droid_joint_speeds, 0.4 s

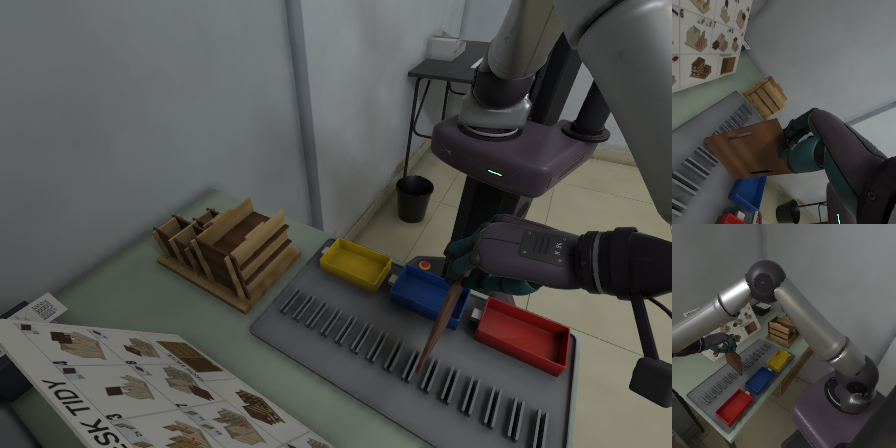R joints -35 50 22 74 124 -107 -56, 475 240 211, -11 -43 -90, 44 -83 34, 0, tips 17 49 120, 21 64 126, 3 61 126, -10 40 66, -21 39 59. Torso joints 682. Base. Camera 767 361 558, -44 -61 -66, -79 61 -5

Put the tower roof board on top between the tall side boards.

[0.35, -0.20, 0.08, 0.16, 0.24, 0.25, -0.01, 1.00, 0.000, 0.000, 0.000, 0.000, 0.000, 0.000, 0.000, 0.000, 0.000, 0.000, 0.000, 0.000, 0.000, 0.000, 0.000, 0.000, 0.000, 0.000, 0.000]
